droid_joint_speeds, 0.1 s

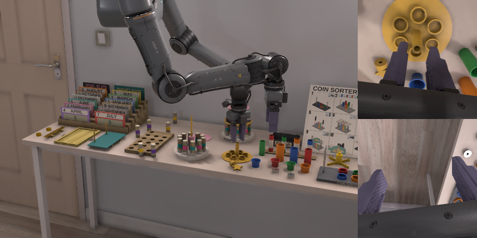R joints 13 -4 -21 89 6 -103 15, 483 -87 287, 0 0 -100, 0 100 0, 94. L joints 14 31 -39 71 -55 -48 22, 384 273 91, 0 0 -100, 88 48 0, 29. Torso joints 786. Base. Camera 309 -1626 824, -9 94 -32, 100 9 -1

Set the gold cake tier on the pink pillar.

[0.00, 0.00, 0.00, -0.01, 0.00, 0.00, 0.00, 0.00, 0.08, -0.13, -0.19, -0.47, 0.42, 0.21, -0.36, 0.69, 0.001, 0.000, 0.000, 0.00]
